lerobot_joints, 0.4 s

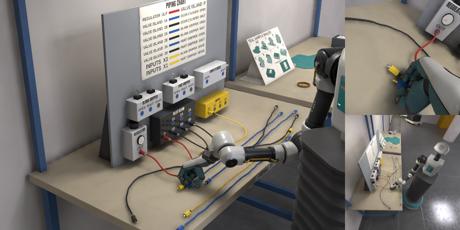R joints 1 7 96 -13 -63 53, 465 -314 -2, 16 16 -97, 71 -70 0, 2, tips 18 34 105, 19 59 107, 6 44 71, -10 40 63, -22 39 57. Torso joints 414. Base. Camera 909 1140 963, -23 -89 -40, -97 25 -1
{"j1.pos": 1.2, "j2.pos": 7.1, "j3.pos": 95.9, "j4.pos": -12.8, "j5.pos": -62.7, "j6.pos": 53.4, "grip.pos": 3, "thumb_x.pos": 18.0, "thumb_y.pos": 34.0, "thumb_z.pos": 105.2, "index_x.pos": 18.6, "index_y.pos": 59.0, "index_z.pos": 107.0, "middle_x.pos": 5.9, "middle_y.pos": 43.8, "middle_z.pos": 71.2, "ring_x.pos": -9.8, "ring_y.pos": 40.1, "ring_z.pos": 63.3, "little_x.pos": -21.6, "little_y.pos": 39.5, "little_z.pos": 57.0, "t1.pos": 414.1, "forward.pos": 0.0, "left.pos": 0.0, "turn_left.pos": 0.0}

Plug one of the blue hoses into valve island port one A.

{"j1.pos": 1.2, "j2.pos": 7.1, "j3.pos": 95.8, "j4.pos": -12.8, "j5.pos": -62.7, "j6.pos": 53.4, "grip.pos": 0, "thumb_x.pos": 17.9, "thumb_y.pos": 37.0, "thumb_z.pos": 104.6, "index_x.pos": 18.5, "index_y.pos": 55.8, "index_z.pos": 106.4, "middle_x.pos": 6.0, "middle_y.pos": 43.8, "middle_z.pos": 67.7, "ring_x.pos": -9.8, "ring_y.pos": 40.6, "ring_z.pos": 61.3, "little_x.pos": -21.4, "little_y.pos": 40.5, "little_z.pos": 54.6, "t1.pos": 414.0, "forward.pos": 0.1, "left.pos": 0.0, "turn_left.pos": 0.0}
